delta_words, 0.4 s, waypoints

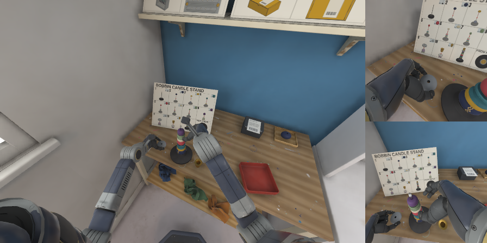R 27 490 409, -51 77 38, 60 0 80, 47, tips 15 16 124, 24 78 125, 6 78 125, -10 40 66, -22 39 59. L -128 647 470, 60 76 25, 39 0 -92, 31, tips 15 -14 124, 15 -75 125, 6 -44 63, -10 -43 56, -22 -42 51. Base. Camera 706, 0 70 71, 100 0 0

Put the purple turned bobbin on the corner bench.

R down 1 tipaway 0 open 1t500500500i500500499m500500500r500500500l501500499 L left 1 down 43 tipaway 0 close 15t501489499i501511498r500500500l500500500 B500500500
